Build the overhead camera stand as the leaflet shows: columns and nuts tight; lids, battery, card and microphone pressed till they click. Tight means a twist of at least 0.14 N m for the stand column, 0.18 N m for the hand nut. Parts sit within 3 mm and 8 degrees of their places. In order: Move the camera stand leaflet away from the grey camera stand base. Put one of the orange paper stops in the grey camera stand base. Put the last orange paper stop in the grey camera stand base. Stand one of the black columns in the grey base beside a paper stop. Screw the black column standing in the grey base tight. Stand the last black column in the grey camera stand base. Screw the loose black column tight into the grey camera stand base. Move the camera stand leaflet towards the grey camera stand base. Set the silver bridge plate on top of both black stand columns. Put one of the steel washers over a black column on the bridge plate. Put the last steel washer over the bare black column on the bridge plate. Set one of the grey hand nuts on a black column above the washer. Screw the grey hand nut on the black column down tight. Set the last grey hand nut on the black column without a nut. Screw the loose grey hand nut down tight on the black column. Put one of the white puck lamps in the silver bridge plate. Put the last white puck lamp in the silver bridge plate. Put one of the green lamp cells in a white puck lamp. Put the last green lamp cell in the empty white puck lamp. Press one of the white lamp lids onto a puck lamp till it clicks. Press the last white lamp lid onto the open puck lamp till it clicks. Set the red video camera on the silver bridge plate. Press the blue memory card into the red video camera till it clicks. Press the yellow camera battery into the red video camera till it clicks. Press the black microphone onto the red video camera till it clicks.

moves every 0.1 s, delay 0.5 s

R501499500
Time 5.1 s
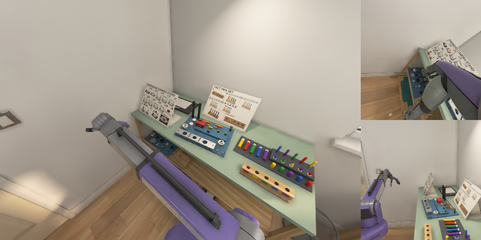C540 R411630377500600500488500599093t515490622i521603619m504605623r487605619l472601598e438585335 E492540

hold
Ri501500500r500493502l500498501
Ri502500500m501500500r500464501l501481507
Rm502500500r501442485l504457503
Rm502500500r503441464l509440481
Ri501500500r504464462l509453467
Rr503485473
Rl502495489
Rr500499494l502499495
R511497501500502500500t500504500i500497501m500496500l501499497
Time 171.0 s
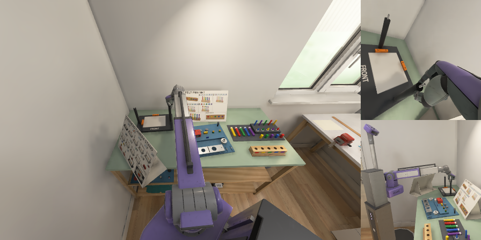C544 R481662464500600500437500578003t514532622i516565622m506535580r492531574l482532565e503614419 E451544

Rt486508500i513493500
Rt493509500i506492500
Rt503511499i499489499
Rt510514498i494486497
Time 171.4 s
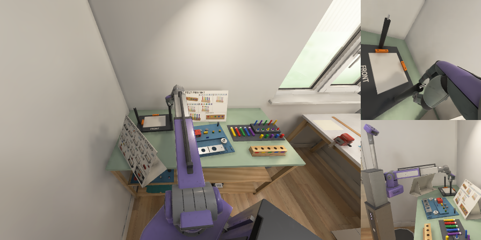C543 R476658464500600500437500578010t514528621i517570622m506535580r492531574l482532565e498610420 E451544

Rt511514497i493487496
Rt512510498i495492497
Ri495492497
Rt513510496i495492496
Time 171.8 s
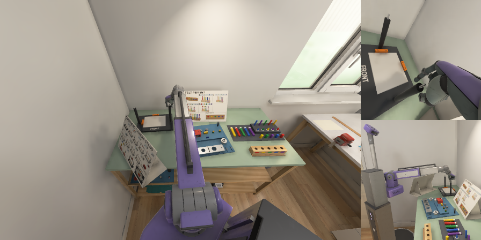C543 R476659464500600500437500578000t500536622i530562622m506535580r492531574l482532565e498610420 E451544

R500499499t513511495i494491496
Rt513512494i494490496
Rt513513494i495489496
Ri496488496
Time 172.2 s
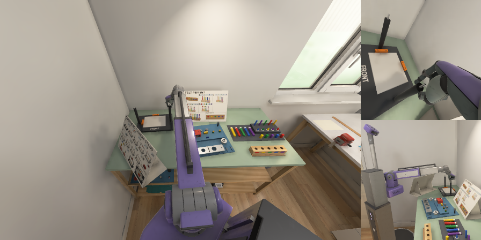C543 R476659465500600500437500578000t503537622i527559622m506536580r492531574l482532565e498610420 E451544

Rt511516494
Ri499487497
Rt504499499i498504500
Rt503496499i499506500
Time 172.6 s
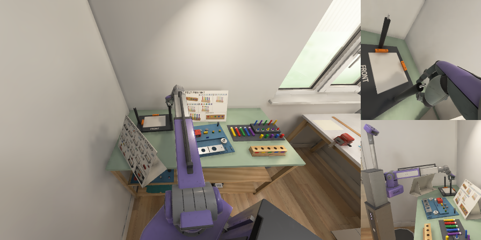C544 R481663464500600500437500578001t508533622i521563622m506535580r492531574l482532565e503614419 E451544

Rt500496499i500506500
Rt494499500i506503500
Rt487503500i512498500
Rt485507500i514494500
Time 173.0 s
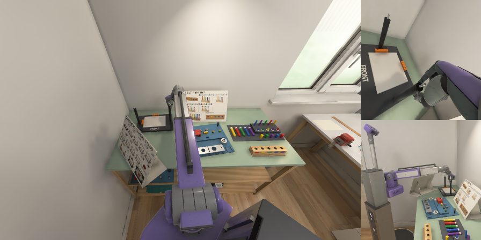C544 R481663464500600500437500578003t515532622i516565622m506535580r492531574l482532565e503614419 E451544

Rt490508500i509492500
Rt499509499i501491499
Rt507512498i494488497
Rt511514497i493486496
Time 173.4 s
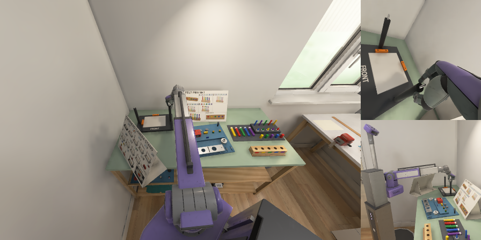C543 R476659464500600500437500578009t512528621i519570622m506535580r492531574l482532565e498610420 E451544

Rt512510499i495491498
Rt512510498
Rt512510497i495491497
Rt513511495i495491496
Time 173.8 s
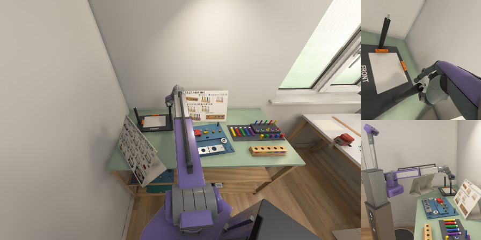C543 R476659464500600500437500578000t501537621i529560621m506535580r492531574l482532565e498610420 E451544

Rt513512495i494490496
Rt513513495i494489496
Rt513514494i495488496
Ri497487496
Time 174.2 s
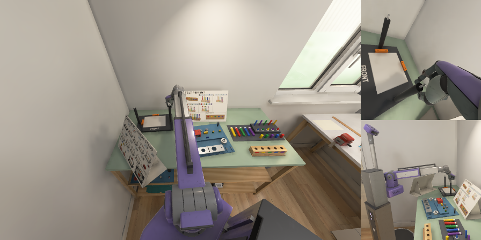C544 R481662464500600500437500578000t504536622i526560622m506535580r492531574l482532565e503614419 E451544

Rt510516493
Rt504500499i498503500
Rt503497499i499506500
Rt502496499i499506500
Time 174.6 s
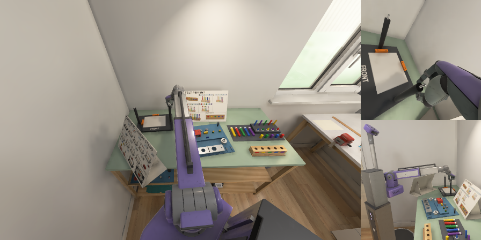C544 R481663464500600500437500578001t509533622i520563622m506535580r492531574l482532565e503614419 E451544

Rt497498500i503504500
Rt489501500i509500500
Rt485505500i514495500
Rt486507500i512493500
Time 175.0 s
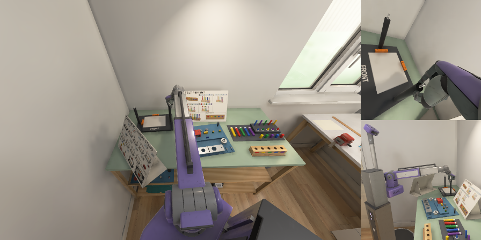C544 R481663464500600500437500578005t515531622i516566622m506535580r492531574l482532565e503614419 E451544

Rt495509500i505492500
Rt505512499i497489498
Rt511514497i493486496
Rt513510498i494490497
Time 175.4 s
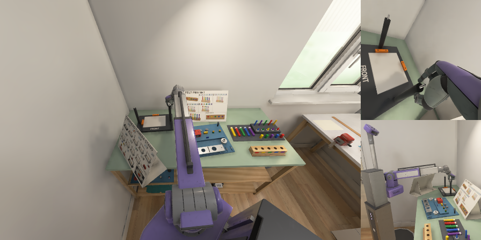C543 R476659464500600500437500578008t509529621i522570622m506535580r492531574l482532565e498610420 E451544

hold
Rt512510497i495492497
Rt512511496
Rt513511495i495490496
